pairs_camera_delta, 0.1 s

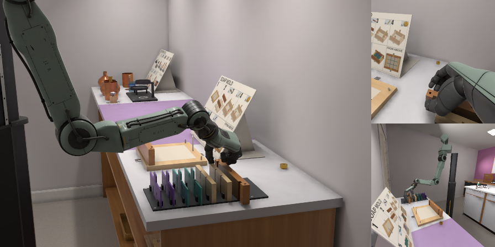R 112 121 1563, -12 73 67, 96 -7 25, 33, tips 20 30 148, 31 82 150, 8 82 150, -13 48 80. Base. Camera 559, -1 -97 -24

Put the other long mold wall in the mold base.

position x=+0 y=+7 z=+2 rotation rx=+0.0 ry=+0.1 rz=+0.0 grip=-7 thumb thumb_x=+0 thumb_y=+4 thumb_z=+0 index index_x=+0 index_y=-5 index_z=+0 middle middle_x=+0 middle_y=-5 middle_z=+0 ring ring_x=+0 ring_y=+0 ring_z=+0 | base forward=+0 left=+0 turn_left=+0.0
